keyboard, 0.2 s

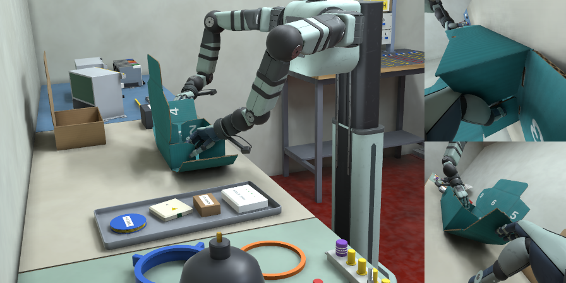R -125 467 1872, -4 79 -62, -39 -58 -71, 81, tips 12 -10 103, 17 87 105, 3 90 105, -10 90 102. L -92 496 1498, -74 61 -28, 38 5 -92, 0, tips 13 -33 104, 18 -43 104, 4 -43 106, -11 -44 103. Base. Camera 537, -2 29 96, 100 5 0

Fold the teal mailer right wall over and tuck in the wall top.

R> r4 s21 k6 q1 j4
